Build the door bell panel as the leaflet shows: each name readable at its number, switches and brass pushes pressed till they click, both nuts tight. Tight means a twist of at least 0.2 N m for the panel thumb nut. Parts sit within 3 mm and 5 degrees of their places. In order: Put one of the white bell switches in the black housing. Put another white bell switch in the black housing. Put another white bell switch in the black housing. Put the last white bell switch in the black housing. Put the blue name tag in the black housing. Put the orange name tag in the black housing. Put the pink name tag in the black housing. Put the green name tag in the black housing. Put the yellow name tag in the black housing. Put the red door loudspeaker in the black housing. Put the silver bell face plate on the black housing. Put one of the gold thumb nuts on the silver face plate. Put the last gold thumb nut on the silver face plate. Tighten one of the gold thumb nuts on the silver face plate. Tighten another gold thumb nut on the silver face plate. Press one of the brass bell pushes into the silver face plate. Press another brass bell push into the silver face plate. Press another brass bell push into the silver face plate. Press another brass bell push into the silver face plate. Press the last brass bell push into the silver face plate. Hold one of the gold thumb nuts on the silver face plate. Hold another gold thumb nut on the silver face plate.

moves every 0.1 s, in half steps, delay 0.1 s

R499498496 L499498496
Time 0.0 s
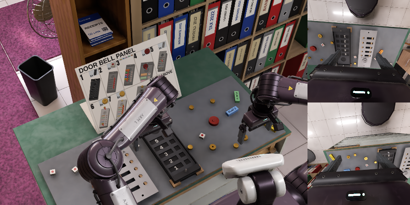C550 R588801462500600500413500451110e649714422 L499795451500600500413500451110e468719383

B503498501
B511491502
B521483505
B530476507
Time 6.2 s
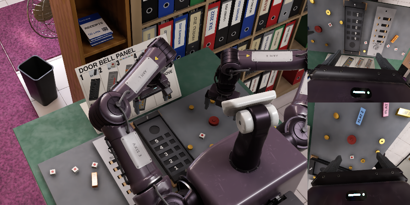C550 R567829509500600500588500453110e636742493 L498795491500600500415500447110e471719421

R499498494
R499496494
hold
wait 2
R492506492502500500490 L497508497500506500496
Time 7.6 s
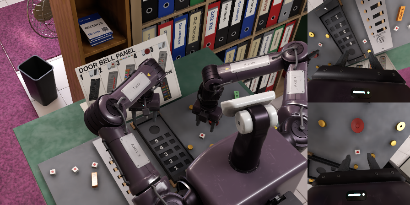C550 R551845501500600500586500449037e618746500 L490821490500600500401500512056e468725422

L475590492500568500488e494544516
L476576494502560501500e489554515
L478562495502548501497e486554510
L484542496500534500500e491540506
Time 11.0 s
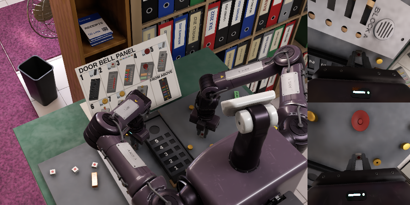C550 R551853501500600501588501452019e616749501 L483857489500600500426500568019e464748427

R489448474500512500500
R478458454500520500500
R466474432500530498500e456494505
R453488413500540498500e434500506
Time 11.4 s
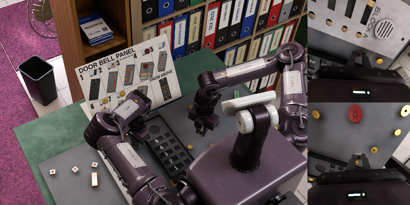C550 R546844492500600501579500439019e613746501 L483857488500600500426500568019e464748427

R446498400500546500500e425510506
R454510406500542500500e422518501
R462516423500536500500
R474516447498524500500
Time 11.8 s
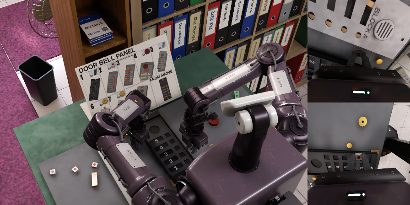C550 R535846473501600501556500417019e596750501 L482857488500600500426500568019e464748427

R486514468499514502500
R496510484500508502500
hold
hold
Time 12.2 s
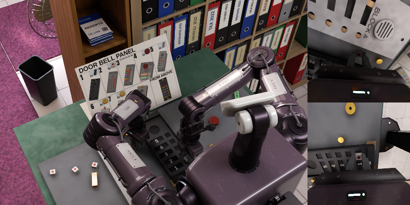C550 R534848468500600500550501414019e593752501 L483857488500600500426500568019e464748427

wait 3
R500498500
hold
R502500500
hold
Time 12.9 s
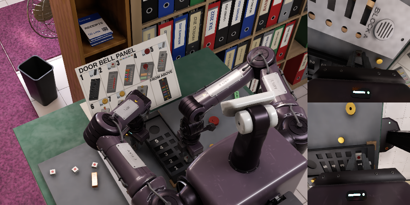C550 R534848469500600500550501414019e593752501 L482857488500600500426500568019e464748427

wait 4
R500498498
hold
hold
R500510498
R500520498
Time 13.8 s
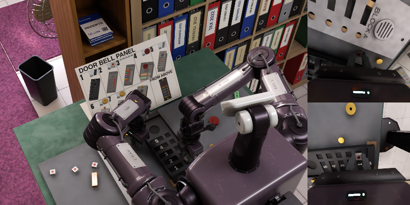C550 R534849469500600500550500414019e593753501 L482857488500600500426500568019e464748427

R500520498
R500514498
R502508500
R502502501
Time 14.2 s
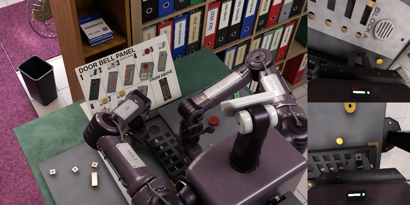C550 R533853469500600500550500414019e592755501 L482857488500600500426500568019e464748427

R498500500
R496502499
R497502497
R500502494
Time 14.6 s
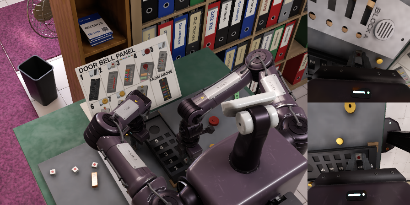C550 R533853469500600501550500414019e592755501 L483857488500600500426500568019e464748427

R503502495
R505502497
R502500501
hold
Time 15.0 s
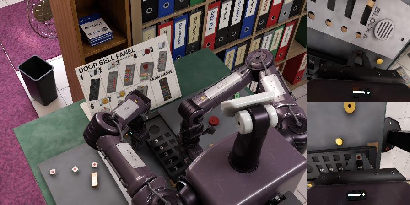C550 R534853469500600500550500414019e593755501 L482857488500600500426500568019e464748427

R500500500
R500502498
R500502498
hold
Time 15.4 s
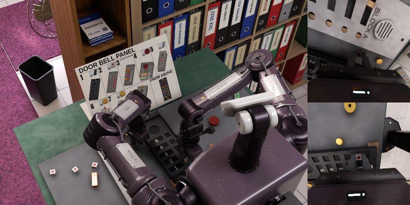C550 R534854469500600500550500414019e592755501 L483857488500600500426500568019e464748427

R500502498
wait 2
R500510498
R501516498
R501520498
R500522500
hold
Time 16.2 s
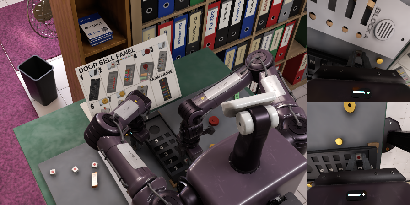C550 R534854469500600501550501414019e592755501 L483857488500600500426500568019e464748427

hold
hold
R501520498500500500510
R501512498500500500507
R501502498
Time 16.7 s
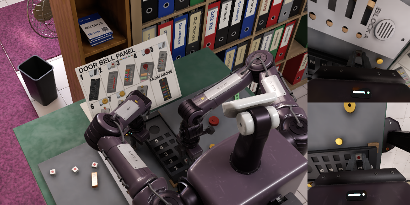C550 R534854469500600500550500414019e592756501 L483857488500600500426500568019e465748427

hold
R500500498
hold
R501496496
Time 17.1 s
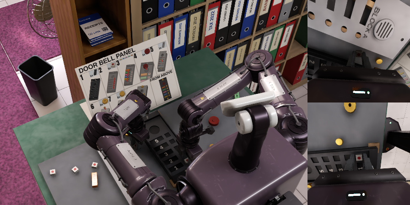C550 R533854469500600500550500414026e592756501 L482857489500600500426500568019e464748427

hold
R501496498 L501496498
R500486498 L501482498
R502476500 L501464498
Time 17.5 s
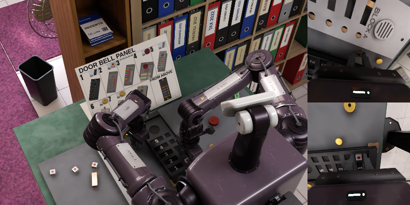C550 R534853469500600500550500414026e593755501 L482856488500600500426500568019e464747426

R508468506e511476501 L511452493500502500500e502488500
R514466515500498500507 L522448490500504500500e503470497
R529472532 L546458484500508500500
R543482547 L570472482500514500500
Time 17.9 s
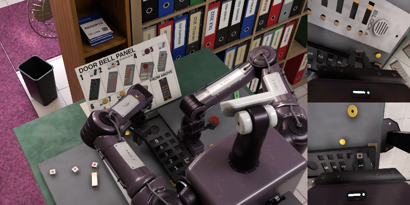C550 R536847472500600500551500414026e599750502 L486846487500600500428500569019e464740425

R555492564500498500500 L591488477500516500500
R565496579 L603496474500518500500
R569498586500496500500 L610502470500520500500
R571500587e581494484 L608504469500520500500e547502530
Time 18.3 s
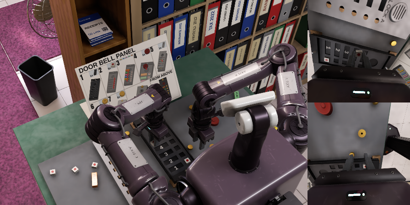C550 R550845490500600500553500415033e618749500 L510844482500600500439500579019e470739429

R572500589502498500500e574492481 L592510473500518500500
R572498589502496500500 L575514477500514500500
R571498587 L551516483500510498500
R571498587500498498500 L529516491
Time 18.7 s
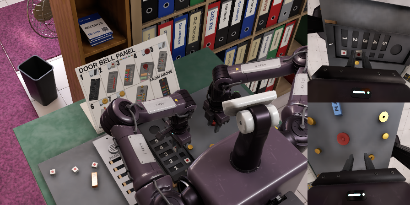C550 R565845508499600500555500416033e634748495 L526846477500600500448500585019e478741434

R568498584501496498500 L511510495
R563498579502496500500
R556498566e513496493
R547496554
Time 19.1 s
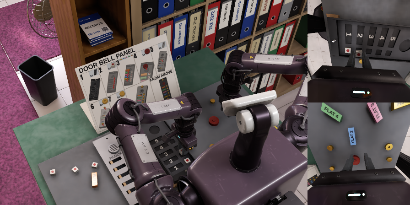C550 R580845527500600500557500418033e640748492 L529848477500600500449500586019e479742434

R530496536502498500500
R517498520
R508498508
hold
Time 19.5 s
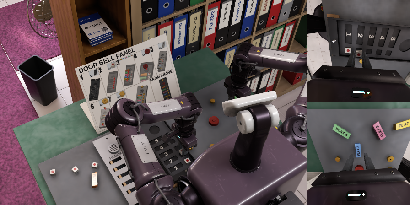C550 R586845534500600500558500418033e641748492 L529848477500600500449500586019e479742434

R499498496
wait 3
R499498496
hold
hold
R499498496
hold
R499498496
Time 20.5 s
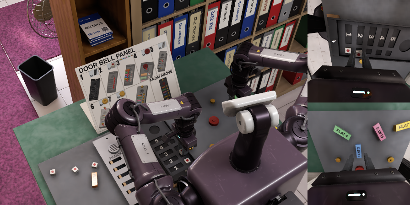C550 R586845534500600501558501418033e641748492 L529848477500600500449500586019e479742434

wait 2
L499508496500502502500
L499518496
L499520496
L500516498
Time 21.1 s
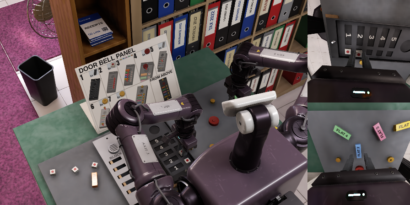C550 R586845534500600501558501418033e641748492 L529851477499600500450500586019e480744435

L500508500
L500502502
L496498499
L495498497502500500500
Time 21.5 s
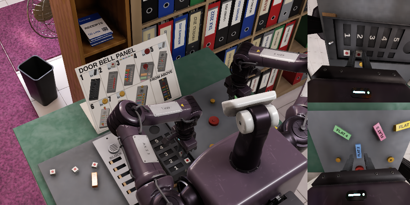C550 R586845534500600501558501418033e641748492 L529853477500600499450500587019e480745435

L497498495
L498500492
L502500493500500500500
L503500495
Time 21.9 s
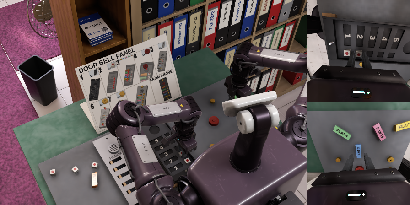C550 R586845534500600500558500418033e641748492 L529853477500600501450499586019e479745435

L502500500
hold
L500500498
L497502497
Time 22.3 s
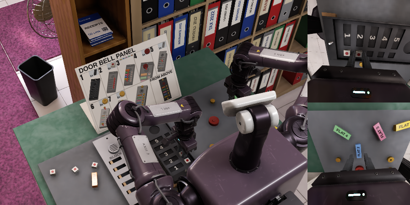C550 R586845534500600501558501418033e641748492 L529853477500600500450500587019e480745435

hold
hold
L499510496
L499516496
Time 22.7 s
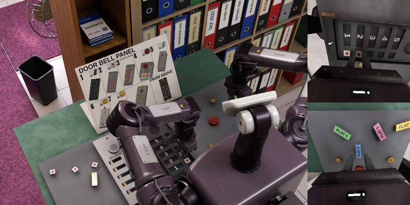C550 R586845534500600501558501418033e641748492 L529853477500600500450500587019e480746435

L499518496
L500522498
hold
hold
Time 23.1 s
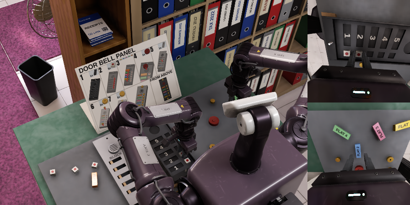C550 R586845534500600501558501418033e641748492 L529854477500600500450499586019e480746436

hold
L499520496500500500510
L499512496500500500507
L499502496
L499500496
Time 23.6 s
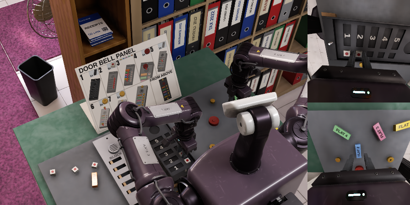C550 R586845534500600500558500418033e641749492 L529854477500600500450500587026e480746435

hold
hold
hold
hold
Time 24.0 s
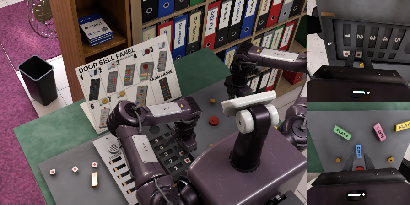C550 R586845534500600501557501418033e641748492 L529854477500600500450500587026e480746435

hold
L500488500e502488500
L498476499e501478498
L488468495500502500500e490478492
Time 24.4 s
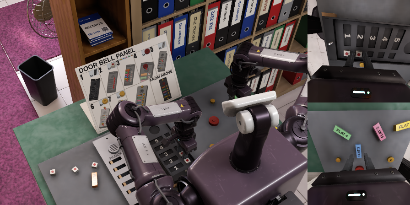C550 R586845534500600500558500418033e641748492 L529851477500600500450500586026e480743435

L475466492500506500507
L454472491500512500500
L434482490500518500500
L412492487500522500500
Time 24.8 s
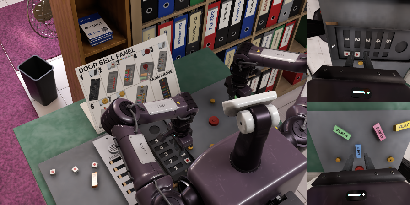C550 R586845534500600501558501418033e641748492 L521846476500600500456500590026e472738430

L395498483500526500500e449476459
L386498481500528500500
L382498482500530500500
L382498482500530500500e447502452
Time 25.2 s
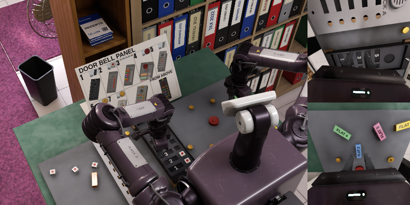C550 R586845534500600501558500418033e641748492 L498845473500600500475500597033e460733420

L380500483500530500500e441522447
L378500481500530500500e443532444
L380500481500530500500e454526450
L384498482500528502500e466520457
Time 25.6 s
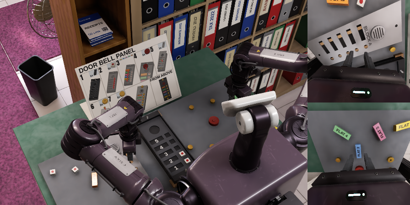C550 R586845534500600501558500418033e641748492 L467845469501600500501500600033e448738407

L392500482500528502500e475524467
L410498486500524500500e481520474
L425498488500518500500e491512488
L448500490500514502500e494512493
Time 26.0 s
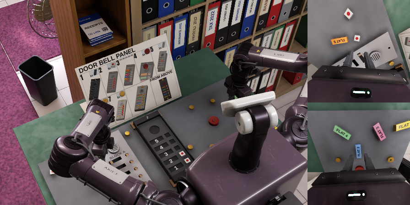C550 R586845534500600501558501418033e641748492 L448845467501600500517500599033e443741400

L469500493500508502500
L487498497
hold
L501498498
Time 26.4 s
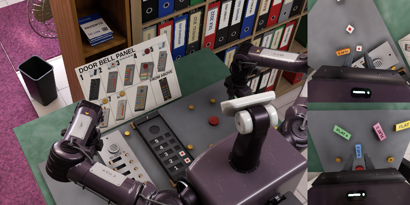C550 R586845534500600501558500418033e641748492 L442845466500600500522500597033e442742399

hold
L501502498
L500512498
L500522498
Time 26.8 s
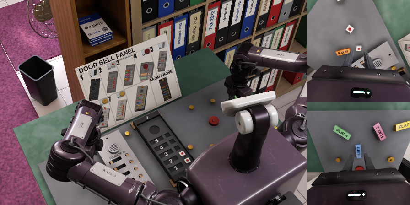C550 R586845534500600501558501418033e641748492 L442846466500600500522500598033e442743399

L501530498
L500534500
L500534498
L501532498500502500467
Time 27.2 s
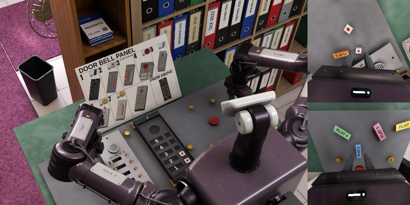C550 R586845534500600501558500418033e641748492 L442853466500600500522500598033e443747401

L501522496
L499510496
hold
hold
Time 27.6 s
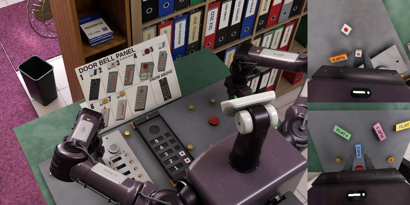C550 R586845534500600501558501418033e641748492 L442857466500600500523500597020e443749402

hold
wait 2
L501482498
L501464498
L510450500502496500500
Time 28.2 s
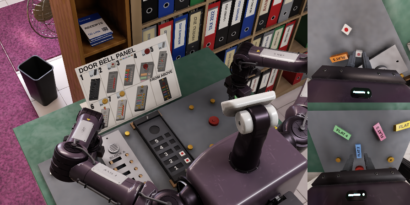C550 R586845534500600501558500418033e641748492 L443854467500600500523500597019e442747401

L523448500502494500500
L543458506500488500500
L563474513498482499500
L583488518498478500500e519498536
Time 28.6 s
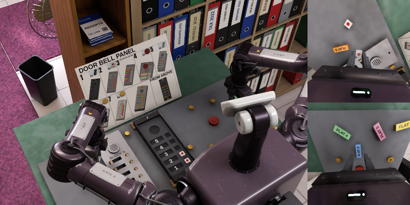C550 R586845534500600501558501418033e641748492 L452844468500600500514500599019e443743401

L598496521500474500500e523506542
L609498522500472500500e529510548
L613498521500472498500e534514553
L613498523501470498500e541516558
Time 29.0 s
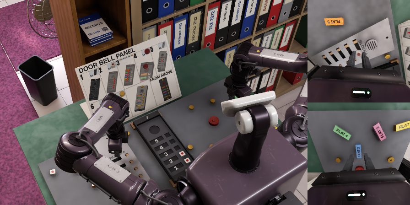C550 R586845534500600501558500418033e641748492 L475844474500600500493500600019e449745411

L613500523502470500500
L613500521500470500500
L613498523500470498500e565502562
L609500522500470500500e570494559
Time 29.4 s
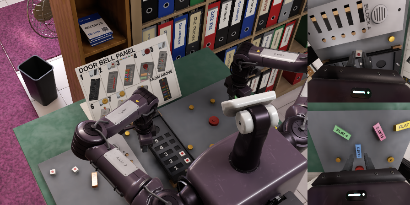C550 R586845534500600501558501418033e641748492 L497844479500600500473500596019e461747424

L600502520500472500500
L586510515502476500500
L569514514502482500500e558512535
L547516507500488500500e550500527
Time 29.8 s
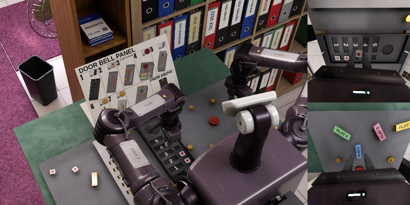C550 R586845534500600501558501418033e641748492 L520846484500600500453500588019e474749433

L528514503500492500500e533502516
L513508501e517506508
hold
hold
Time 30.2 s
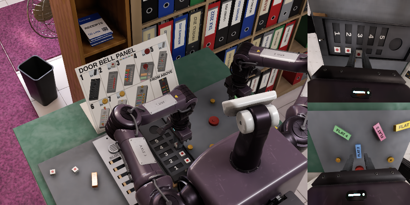C550 R586845534500600501558501418033e641748492 L524848485500600500450500586019e478749435

hold
hold
hold
hold
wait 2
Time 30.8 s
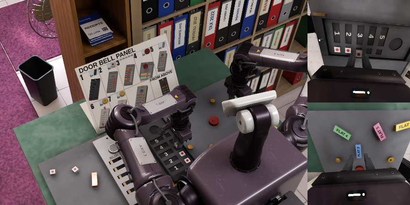C550 R586845534500600501558500418033e641748492 L524848485500600500450500586019e478749435

L497508497
L497518495502498500500
L499520496
L499514496
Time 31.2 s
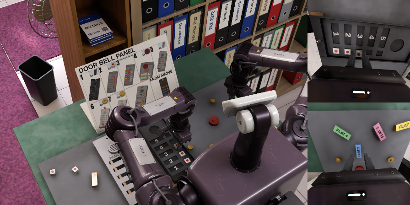C550 R586845534500600501558500418033e641748492 L524852485500600501449500586019e478751435

L500508498
L500502502
L496500501500500500500
L493498498
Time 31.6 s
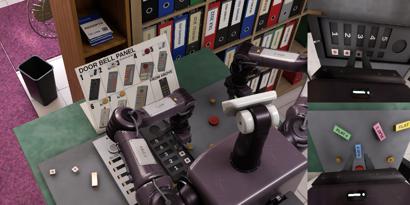C550 R586845534500600501558501418033e641748492 L524853485500600500449500586019e478752435

L495498495
L498498492
L500500494
L503500497
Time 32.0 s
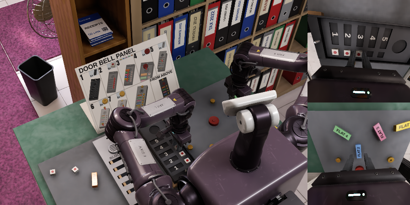C550 R586845534500600500558500418033e641748492 L524853485500600500449500586019e478752435

L502498500
L500498500
L498502499
L497504497
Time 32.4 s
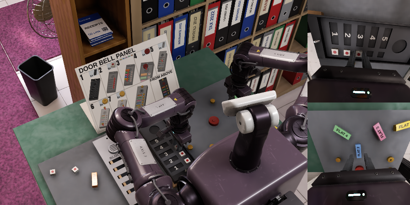C550 R586845534500600501558501418033e641748492 L524853485500600500449500586019e478753435

hold
hold
L497510497
L499516496
L499520496
